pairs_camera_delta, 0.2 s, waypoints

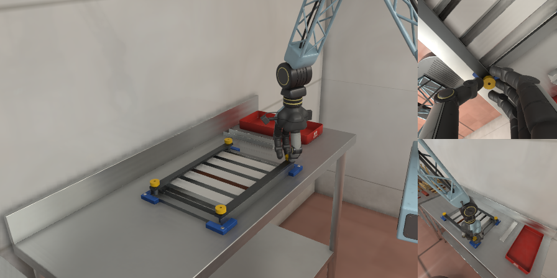R 271 51 1354, 4 90 44, -14 -43 89, 22, tips 0 -20 175, 30 13 176, 0 26 179, -30 13 176. Camera 665, -5 -92 -40

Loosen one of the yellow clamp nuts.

position x=+2 y=+0 z=+2 rotation rx=-1.8 ry=-24.6 rz=-10.9 grip=-15 thumb thumb_x=+0 thumb_y=+9 thumb_z=-3 index index_x=+0 index_y=-1 index_z=+0 middle middle_x=+0 middle_y=-17 middle_z=-4 ring ring_x=+0 ring_y=-1 ring_z=+0
